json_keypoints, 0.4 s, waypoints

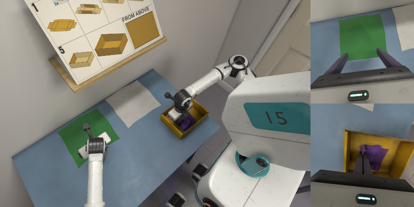R 406 -129 30, -1 -8 -100, -10 -99 8, 3. L 616 282 77, 47 -5 -88, -11 -99 0, 115. Base. Camera 183 332 969, 36 -41 -84, -73 -69 2
{"right": {"points": [407.1, -119.0, 150.0, 407.6, -117.9, 29.5, 405.4, -140.3, 31.4]}, "left": {"points": [559.7, 288.1, 182.3, 609.0, 214.9, 76.7, 623.5, 348.9, 76.6]}, "base": [0.0, 0.0, 0.000]}

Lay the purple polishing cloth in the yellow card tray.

{"right": {"points": [407.1, -124.4, 141.4, 408.4, -109.2, 20.8, 404.6, -148.7, 22.3]}, "left": {"points": [560.2, 288.1, 181.9, 609.3, 214.9, 76.1, 623.9, 348.9, 76.1]}, "base": [-0.2, 0.0, 0.000]}
